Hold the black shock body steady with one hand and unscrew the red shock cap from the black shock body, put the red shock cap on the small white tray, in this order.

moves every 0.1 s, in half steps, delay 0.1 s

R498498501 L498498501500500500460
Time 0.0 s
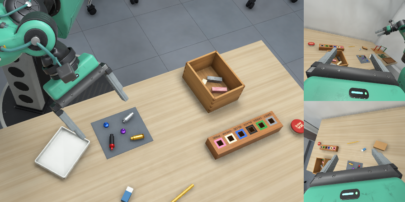C557 R492668345557574464430522432110e373648343 L557678461495511401402480502110e533719591

L489504489504500498460
L476514469508500499460
L463524446514498497460
L451532429518498497460
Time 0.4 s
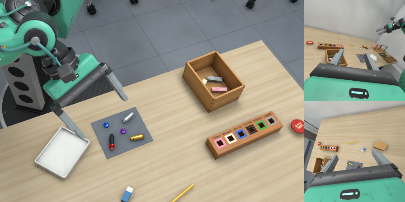C557 R492668344557574464430521432110e373648343 L554680456495515401402480501059e535718589

L445536423520500496478
L441538418522500495500
R497498503 L438540417522498495500
L436540418522498495500
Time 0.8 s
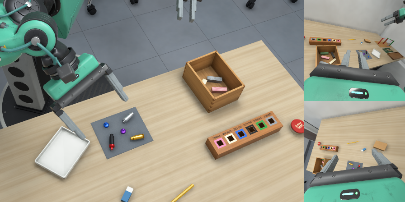C557 R492668344557574464430521432110e373648343 L542688439497530405401484498026e544716576

L437540420524500496500
L439542419524500496500
L439542419524500495500
L438542422524500495500
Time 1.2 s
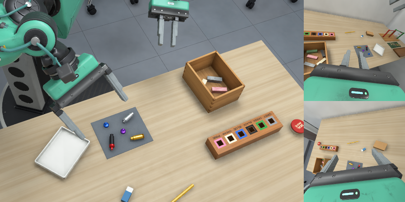C557 R492668344557574464430521432110e373648343 L528697421499546411401488495026e550715553

L437542424524500496500
L434544423524500496500
L436544423526500496500
L437546424526500496500
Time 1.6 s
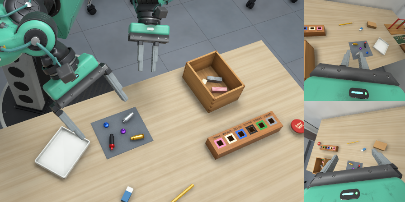C557 R492668344557574464430521432110e373648343 L515707404500561421401492494026e552713528

L439548426524500496500
L440550427524502496500
L445552430524502496500
L451556434522500495500
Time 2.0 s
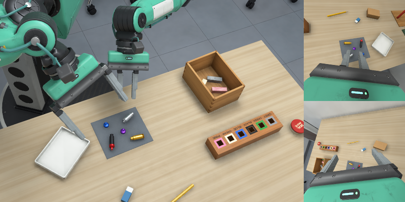C557 R492668344557574464430521432110e373648343 L502718388502575434400497493026e547709503

L464554448518500497500
L478548468514500498500
L492532486508500499500
L498512496
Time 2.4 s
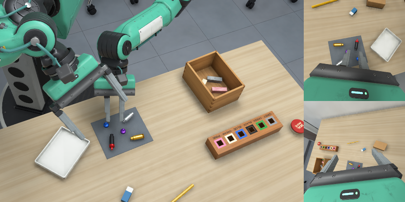C557 R492668344557574464430522432110e373648343 L495729378504583444400500493026e539707488

L498500501
hold
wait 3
L497496503
hold
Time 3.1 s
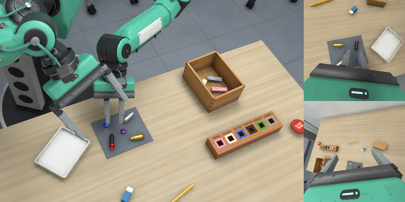C557 R492668344557574464430522432110e373648343 L495730378504583444400500493026e539707487

L499496503
hold
hold
L493512494
L489526485
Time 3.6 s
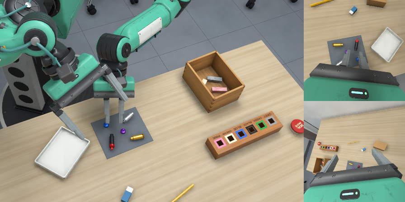C557 R492668344557574464430522432110e373648343 L495730378504583444400500493026e539707487

L491536478
L497536477
L501532480
L500522485500502500500
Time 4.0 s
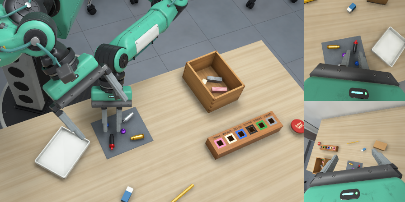C557 R492668344557574464430522432110e373648343 L493737373504583444400500493026e536710484

L500516489
L500512494
L499506498
hold
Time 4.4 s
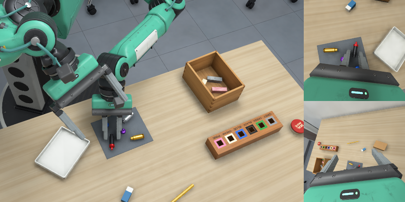C557 R492668344557574464430522432110e373648343 L494741371504583445400500494026e534711483

hold
R509498501510508494460 L498498501500500500474
R520500502521518489460
R528506506531524485460
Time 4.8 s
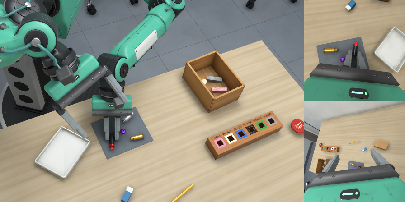C557 R493668344558574466428527436091e373648342 L494741370504583444400500494013e534711483

R532510510538530482460
R534512514544534482465
R535514516547536483500 L501496502
R534516519547538483500 L503480503
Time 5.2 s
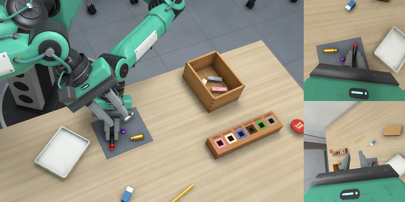C557 R501671346561575474422551465028e379648338 L494742370504583444400500494013e534711483

R532518519548538485500 L506462504
R533518521550538486500 L516446508
R533516521550538486500 L531438511498502501500
R531516522551538488500 L541438516492514501500
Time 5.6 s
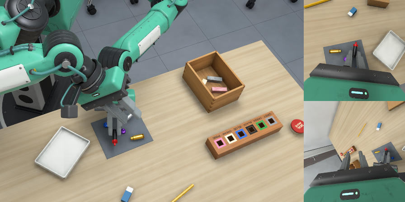C557 R508675349564575484425565509028e385650333 L497733371503583444400500494013e536708483

R530518525550538490500 L545444516486524502500
R530518525551538492500 L547452515482530503500
R530516526552538494500 L545458514481532501500
R526516526552538496500e529522482 L545462514481532501500
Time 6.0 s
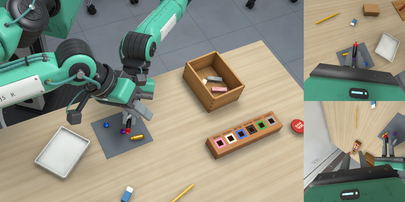C557 R515679354566575494439559553028e391653330 L507722374491577437401499512013e542705491

R524516527553536498500 L545466516478532500500
R524516527551536498500 L548468517477530501500
R523516530552536500500 L548468517477530501500
R522516532553536502500 L548470517476530499500
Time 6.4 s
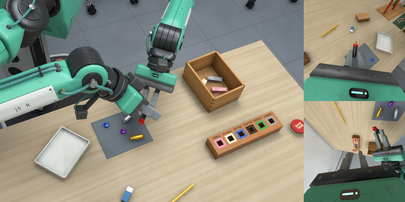C557 R521683359568573504459533585028e397657326 L517716377475567430406502534013e547707502

R520514533554536504500 L549472519476528499500
R522514532552536507500 L551472518474526500500
R521512530553536508500 L551472518473526498500
R522512528553536508500 L551474518471526497500
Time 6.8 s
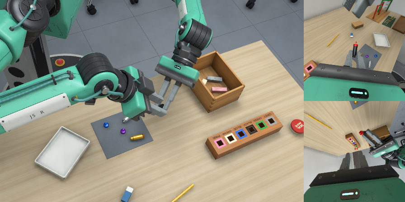C557 R527687365568571515484494599028e403660323 L528710380460553425415510552013e548711508

R523510530553536508500 L551476520471526497500
R523510530552534511500 L551476520471524499500
R523510530554532515500 L551476520471522499500
R521510530554532515500 L551476520473518498500
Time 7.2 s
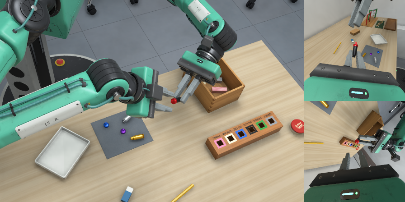C557 R532690371569568525511456589028e409664321 L539705383447538424426522563013e546716510

R522510532552532516500 L550478521475514497500
R517508532548530517500 L529486514484508498500
R517506530544528517500 L509496505496504500500
R511504528538524515500 L498498501
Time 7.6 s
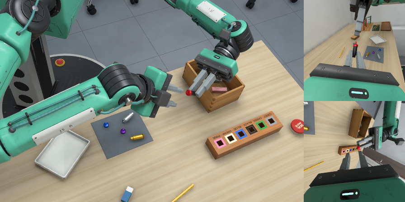C557 R537693377568565535535430562028e415669319 L548702386440528425432532566013e545717508

R509504522531518511500
R503500514516510507500
R500498506505502502500
hold
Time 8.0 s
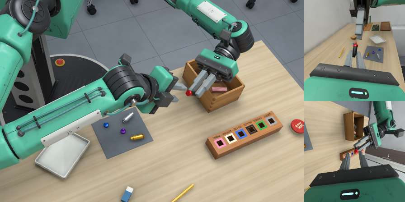C557 R539694380568563539546423544028e419672319 L548702386440528425432532566013e545716508

hold
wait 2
R498496505
hold
R497496503
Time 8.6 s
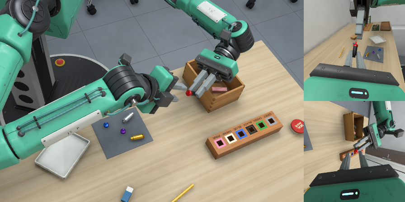C557 R539693381568562539546423544028e419672319 L548702386440528425432532566013e545716508

hold
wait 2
R514504507
R526510511
R529514512502500499500
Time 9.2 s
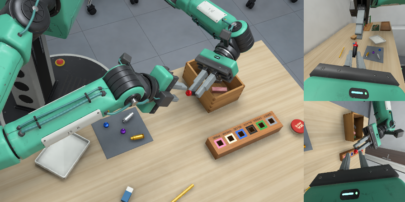C557 R540694381568562539546423544028e420673318 L548702386440528425432532566013e545716508

R524514512
R515510511
R510508509
hold
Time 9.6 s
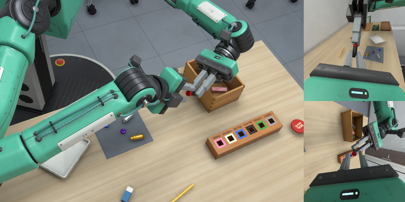C557 R545697383568562540546422543028e427679318 L548702386440528425432532566013e545716508

R500500504
hold
hold
R499498503500500500472
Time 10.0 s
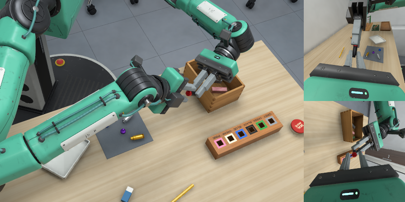C557 R546698383568562540546422543028e428680318 L548702386440528425432532566013e545716508

hold
hold
hold
R499496503494496496500
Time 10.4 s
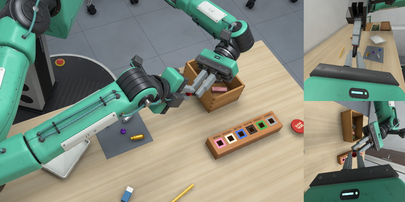C557 R546698383568562540546422543015e428680318 L548702386440528425432532566013e545716508

R499498503470472480500
R499498503442448465500
R498498501431436457500
R499496503427432454500
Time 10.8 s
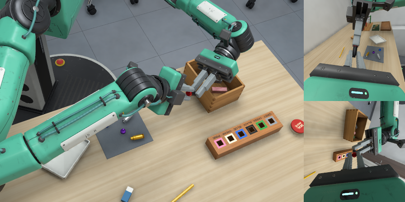C557 R546698383568562540526430566015e428680318 L548702386440528425432532566013e545717508

R499498503427432454500
R499498503427434454500
R499498503427434454500
R498496501428434456500
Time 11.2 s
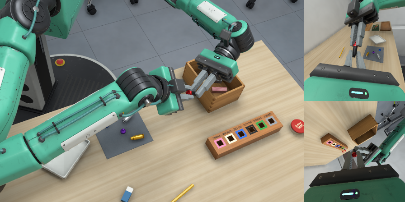C557 R546698383568562540468476592015e428680318 L548702386440528425432532566013e545716508

R498496501428432456500
R499498503427434454500
R499498503427432454500
R498496501427432454500
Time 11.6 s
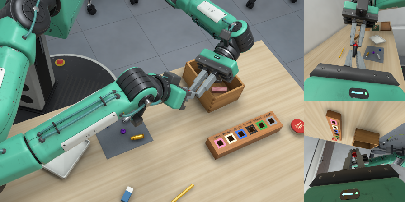C557 R546698383568562540430537562015e429680318 L548702386440528425432532566013e545716508

R498496501427432454500
R498496501427434454500
R496496502429434453500
R496496502429432453500
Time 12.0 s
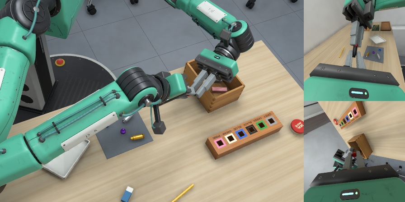C557 R546698383567562539434575494015e429680318 L548702386440528425432532566013e545716508

R496496502427432454500
R498496501427432454500
R498496501429434453500
R496494502430434455500
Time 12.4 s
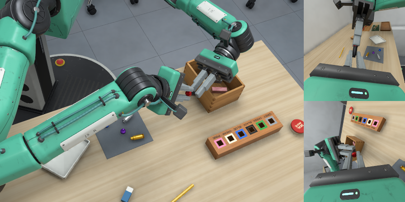C557 R546698383568562540479568429015e428680318 L548702386440528425432532566013e545716508

R496494502428434456500e502492499
R496494502432436456500
R496494502456458473500
hold
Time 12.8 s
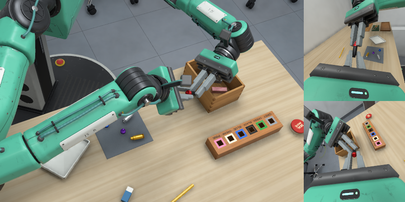C557 R546697383568562539535520408015e428679318 L548702386440528425432532566013e545717508

hold
hold
R498496501502500499510
R498496501502500499508
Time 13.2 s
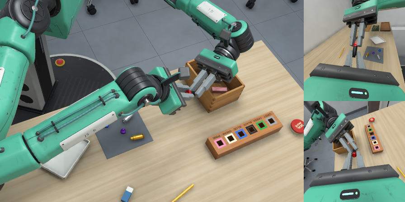C557 R545697383568562539541512410015e428679318 L548702386440528425432532566013e545717508

hold
hold
R497498503515516511500
R497498503546544529500
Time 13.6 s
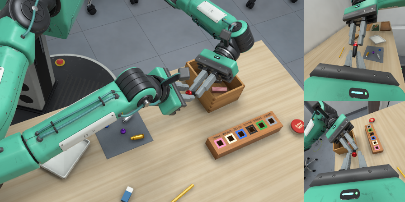C557 R545697383568562540540514410023e427679318 L548702386440528425432532566013e545717508

R499498503567564542500
R499498503573568546500
R499498503575570545500
R499498503575572547500
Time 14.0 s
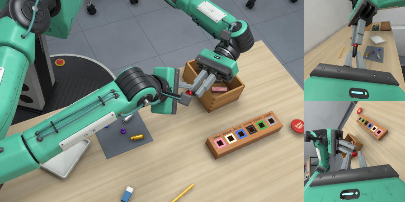C557 R545697383568562540489562422023e428679318 L548702386440528425432532566013e545717508

R499498503575570547500
R499498503575570547500
R499498503575570547500
R499498503575570547500
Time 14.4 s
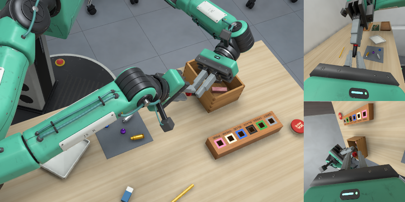C557 R545697383568562540439577484023e428679318 L548702386440528425432532566013e545717508

R499498503575570547500
R499498503575570547500
R499498503574570548500
R499498503575570547500
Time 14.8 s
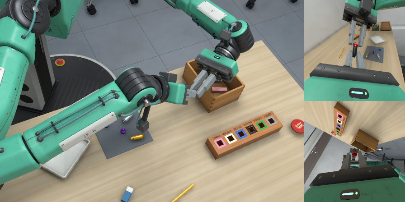C557 R546697383568562540429542557023e428679318 L548702386440528425432532566013e545717508

R499498503575570547500
R499498503575570545500
R499498503575570547500
R497498503575568547500
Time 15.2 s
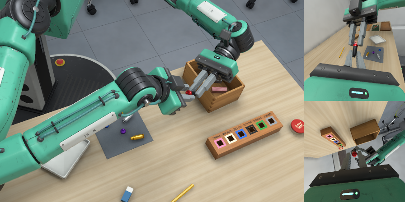C557 R546697383568562539466479592023e428680318 L548702386440528425432532566013e545717508

R499498503575570547500
R499498503575570547500
R499498503575570547500
R499498503574570548500
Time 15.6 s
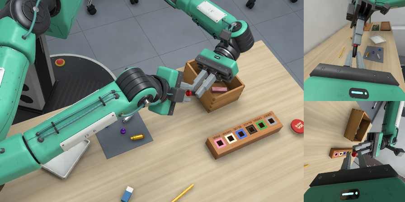C557 R546697383568562540525429566023e428680318 L548702386440528425432532566013e545717508

R499498503575570547500
R499498503575570547500
R499500503575572547500
R499498503575570545500
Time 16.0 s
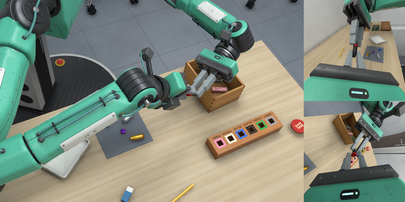C557 R546697383568562540568427497023e428680318 L548702386440528425432532566013e545717508

R499498503575570547500e502496499
R499498503575570547500
R499498503558556537500
R497498503528528516500
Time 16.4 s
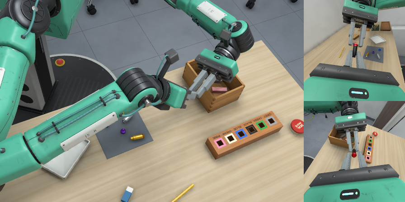C557 R546698383568562540567471431023e428679318 L548702386440528425432532566013e545717508

hold
R499498503500500500500
hold
hold
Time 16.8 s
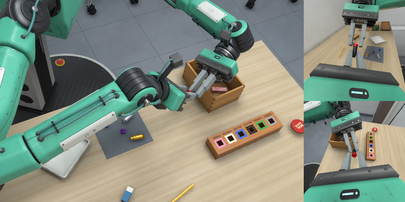C557 R546698383568562539562479425023e428679318 L548702386440528425432532566013e545717508

R499498503500500500477
hold
hold
hold
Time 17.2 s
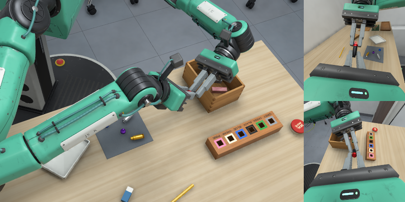C557 R546698383568562540563479425015e428679318 L548702386440528425432532566013e545717508

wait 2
R498498501483484490500
R498498501454456471500
R498498501431438457500
R499498503425432453500
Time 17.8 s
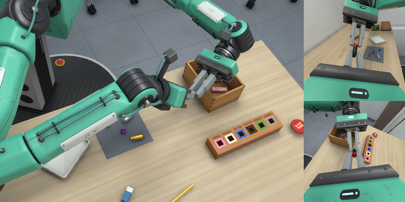C557 R546698383568562540572456446015e428679318 L548702386440528425432532566013e545717508

R499498503425430453500
R499498503425430455500
R498498501425430453500
R498498501425430453500
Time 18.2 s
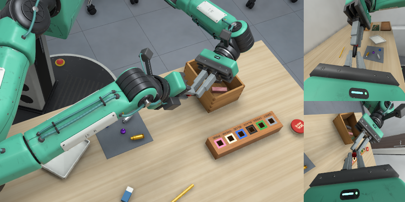C557 R546698383568562540560422519015e428680318 L548702386440528425432532566013e545717508

R498498501425430453500
R499498503423430454500
R499498503423430454500
R499498503425430453500
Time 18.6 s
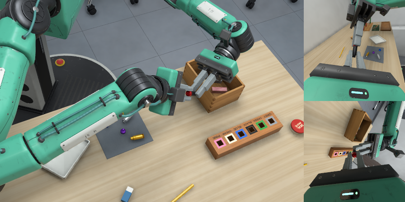C557 R546698383568562540509440579015e428680318 L548702386440528425432532566013e545717508

R499498503425430453500
R498498501425430453500
R499496503424430451500
R499498503425430453500
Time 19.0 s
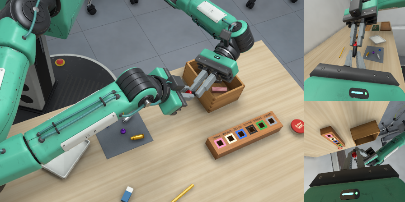C557 R546698383567562540451497587015e428680318 L548702386440528425432532566013e545717508

R499496503425430453500
R498496501424430451500
R498496501424430451500e497492499
R496496502425430453500
